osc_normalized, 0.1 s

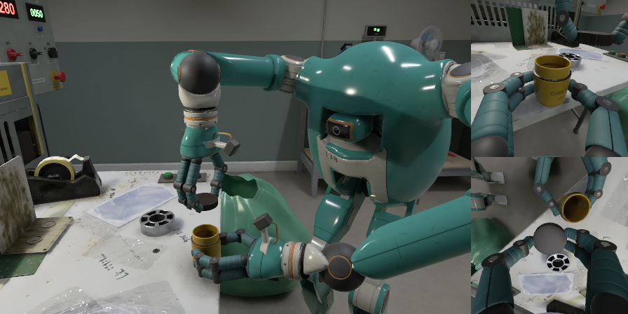R 587 -90 101, 0 0 -100, 99 14 0, 44, tips 0 -32 145, 12 30 147, -12 30 147. L 629 -37 27, 35 -93 -14, -93 -36 1, 45, tips 0 34 145, 12 -28 146, -12 -28 146. Camera 950 335 381, -69 -65 -33, -68 73 -1

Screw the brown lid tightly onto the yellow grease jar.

[0.079, 0.079, -0.007, -0.005, -0.010, 0.164, 0.53, 0.000, 0.000, 0.000, 0.000, 0.000, 0.000, 0.000, 0.000, 0.000, 0.000, 0.000, 0.000, 0.000, 0.000, 0.000, 0.52, 0.000, 0.000, 0.000, 0.000, 0.000, 0.000, 0.000, 0.000, 0.000]
